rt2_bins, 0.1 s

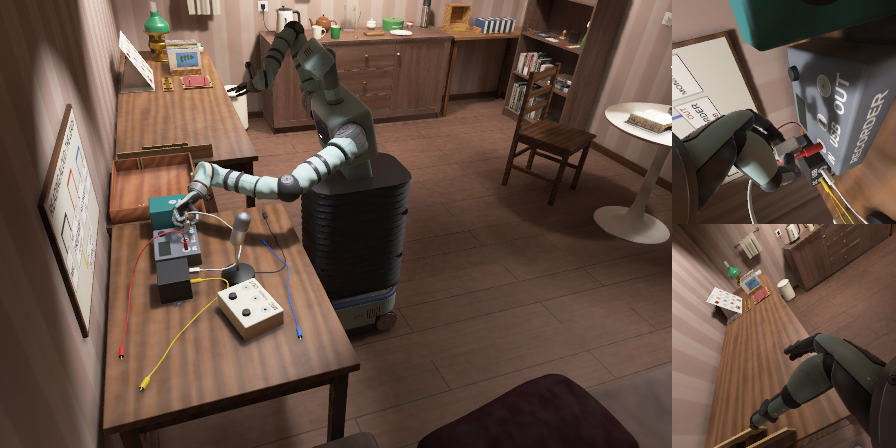R 423 -362 296, 87 -33 -36, -46 -80 -39, 81, tips 13 -10 103, 18 89 104, 3 90 105. L 705 350 108, -2 85 -53, -100 -4 -1, 5, tips 15 -26 90, 15 -50 92, 6 -38 52. Base. Camera 720 1730 998, -30 -78 -55, -94 33 4

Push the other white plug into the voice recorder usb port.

0 128 128 128 128 128 128 0 128 128 128 128 128 128 128 128 128 131 127 125 134 129 128 255 128 128 128 128 128 128 128 128 128 128 128 128
